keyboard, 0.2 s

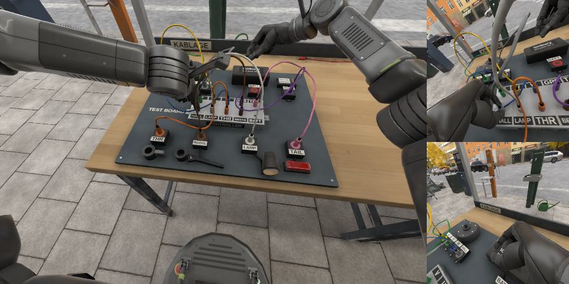R 118 289 554, -66 74 -12, -18 -1 98, 2, tips 15 35 124, 16 60 126, 6 44 74, -10 40 66, -21 39 59. L -58 349 383, 19 98 9, 27 3 -96, 0, tips 15 -37 124, 16 -57 125, 6 -44 69, -10 -40 61, -21 -39 55. Base. Camera 420, -2 82 57, 100 2 0

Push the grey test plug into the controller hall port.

L> a1 f5 s1 middle 0 0 -3 ring 0 0 -2 little -1 -1 -1
